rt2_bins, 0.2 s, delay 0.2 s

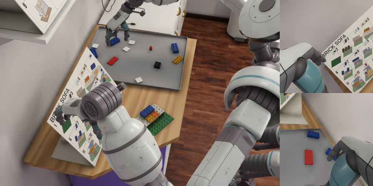R 867 -63 80, -2 1 -100, 59 81 -1, 53, tips 22 8 153, 22 108 155, 9 55 93. L 579 605 302, 0 0 -100, -100 0 0, 119, tips 21 14 152, 30 -130 154, 6 -130 154. Base. Camera 107 1064 1183, 32 -58 -75, -87 -49 1

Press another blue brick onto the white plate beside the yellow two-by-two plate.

0 142 115 122 129 128 147 140 128 128 128 128 128 128 128 128 128 128 128 128 128 128 128 0 128 128 128 128 128 128 128 128 128 128 128 128
